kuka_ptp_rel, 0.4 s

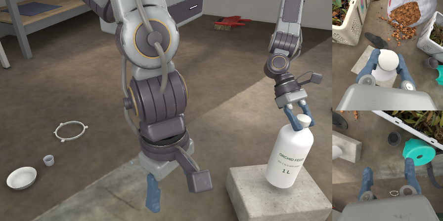R joints 151 28 -27 122 1 -17 154, 302 -388 459, 10 7 -99, -21 -97 -9, 72. L joints 94 20 36 102 -7 39 118, 451 55 368, 67 -41 -62, -52 -85 0, 32. Torso joints 27. Base. Camera 444 -629 810, -44 69 -58, 84 55 1

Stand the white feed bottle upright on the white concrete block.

R: PTP_REL {A1 0.03, A2 0.00, A3 -0.04, A4 0.06, A5 0.00, A6 0.03, A7 -0.03}
L: PTP_REL {A1 -1.08, A2 -0.41, A3 -0.36, A4 -1.22, A5 -0.94, A6 -0.20, A7 -0.47}
L: GRIP(0.1)
